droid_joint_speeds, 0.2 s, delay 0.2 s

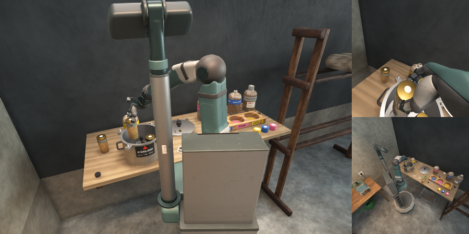R joints -49 -2 123 15 38, 359 395 261, -14 39 -91, 94 34 0, 48, tips 16 12 124, 24 75 125, 6 75 125. Torso joints 570. Base. Camera -577 114 762, 89 3 -46, 2 -100 -4

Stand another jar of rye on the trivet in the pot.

[0.00, 0.21, 0.16, -0.38, 0.00, 0.65, 0.000, 0.000, 0.000, 0.000, 0.000, 0.000, 0.000, 0.000, 0.000, 0.000, 0.000, 0.000, 0.00]
